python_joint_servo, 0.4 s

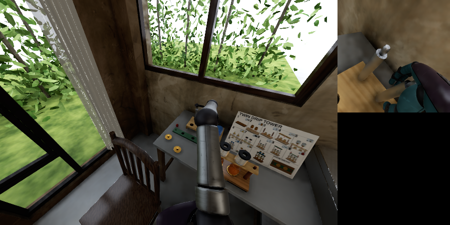R joints 13 63 -25 52 37 33 -20, 748 -283 870, 0 0 -100, 93 -38 0, 37, tips 15 21 124, 24 73 126, 6 72 125, -10 41 66, -22 39 60. Torso joints 630. Base. Camera 29 140 1529, 78 -11 -62, -14 -99 0
arm.servo_j([0.233, 1.100, -0.429, 0.907, 0.638, 0.579, -0.357])
arm.gripper.move(0.037)
arm.move_thumb(0.015, 0.021, 0.124)
arm.move_index(0.024, 0.073, 0.126)
arm.move_middle(0.006, 0.072, 0.125)
arm.move_ring(-0.010, 0.041, 0.066)
arm.move_little(-0.022, 0.039, 0.060)
torso.move(0.630)
base.move(0.000, 0.000, 0.000)

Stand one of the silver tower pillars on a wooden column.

arm.servo_j([0.235, 1.104, -0.425, 0.909, 0.639, 0.571, -0.360])
arm.gripper.move(0.030)
arm.move_thumb(0.015, 0.024, 0.124)
arm.move_index(0.024, 0.069, 0.125)
arm.move_middle(0.006, 0.069, 0.125)
arm.move_ring(-0.010, 0.040, 0.066)
arm.move_little(-0.021, 0.039, 0.059)
